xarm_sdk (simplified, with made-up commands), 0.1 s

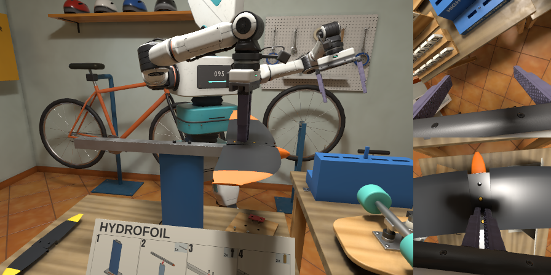R 589 -178 417, 0 1 -100, 66 -75 -1, 8. L 458 392 483, 34 8 -94, -80 -50 -33, 128. Base. Camera 1102 -547 588, -86 44 -27, 46 89 1
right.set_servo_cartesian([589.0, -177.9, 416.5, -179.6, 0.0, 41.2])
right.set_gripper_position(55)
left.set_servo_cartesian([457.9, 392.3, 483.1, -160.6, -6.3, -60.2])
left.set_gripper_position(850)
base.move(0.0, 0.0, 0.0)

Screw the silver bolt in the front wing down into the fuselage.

right.set_servo_cartesian([587.8, -178.6, 416.5, -179.6, 0.0, 11.2])
right.set_gripper_position(0)
left.set_servo_cartesian([457.8, 392.0, 483.3, -160.6, -6.3, -60.2])
base.move(0.1, 0.0, 0.0)
